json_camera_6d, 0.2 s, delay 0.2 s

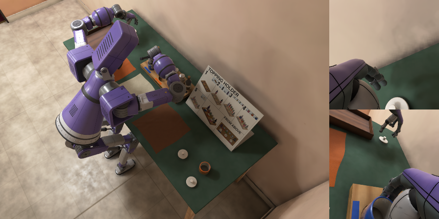R -88 -315 1713, 1 54 84, -14 -83 54, 50, tips 15 14 124, 24 79 125, 6 80 125, -10 44 56. L -250 -639 1927, 1 52 85, -58 69 -42, 75, tips 15 -1 125, 24 -91 125, 7 -92 125, -10 -40 66. Base. Camera 1367, -1 -52 -85
{"right": {"position": [-0.088, -0.315, 1.713], "rotation": [-0.990, 0.120, -0.068, -0.138, -0.831, 0.538], "gripper": 0.050, "thumb": [0.015, 0.014, 0.124], "index": [0.024, 0.079, 0.125], "middle": [0.006, 0.080, 0.125], "ring": [-0.010, 0.044, 0.056]}, "left": {"position": [-0.250, -0.639, 1.927], "rotation": [0.811, 0.495, -0.310, -0.584, 0.695, -0.419], "gripper": 0.075, "thumb": [0.015, -0.001, 0.125], "index": [0.024, -0.091, 0.125], "middle": [0.007, -0.092, 0.125], "ring": [-0.010, -0.040, 0.066]}, "base": [0.000, 0.000, 0.000]}

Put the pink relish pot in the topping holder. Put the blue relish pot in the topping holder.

{"right": {"position": [-0.088, -0.310, 1.722], "rotation": [-0.991, 0.120, -0.067, -0.137, -0.832, 0.538], "gripper": 0.035, "thumb": [0.017, 0.036, 0.120], "index": [0.023, 0.067, 0.123], "middle": [0.007, 0.069, 0.122], "ring": [-0.010, 0.044, 0.056]}, "left": {"position": [-0.250, -0.639, 1.927], "rotation": [0.811, 0.495, -0.310, -0.585, 0.695, -0.419], "gripper": 0.075, "thumb": [0.015, -0.002, 0.125], "index": [0.024, -0.091, 0.125], "middle": [0.007, -0.092, 0.125], "ring": [-0.010, -0.041, 0.066]}, "base": [0.000, 0.000, 0.000]}
